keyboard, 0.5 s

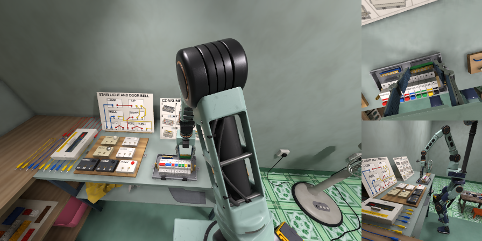R 28 627 423, 0 100 1, 100 0 -6, 69. Base. Camera 696, 0 65 76, 100 0 0

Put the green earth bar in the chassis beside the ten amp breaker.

> a1 f12 q1 x11
